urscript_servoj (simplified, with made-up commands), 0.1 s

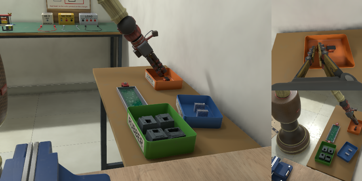R joints -11 43 37 61 89 -3 94, 873 151 51, 63 8 -78, 12 -99 0, 11. Torso joints 270. Camera 580 -1003 451, 14 91 -40, 99 -13 4
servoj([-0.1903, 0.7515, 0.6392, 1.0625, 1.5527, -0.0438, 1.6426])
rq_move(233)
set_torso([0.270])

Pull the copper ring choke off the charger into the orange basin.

servoj([-0.1894, 0.7519, 0.6982, 0.9987, 1.5426, -0.0440, 1.6507])
rq_move(255)
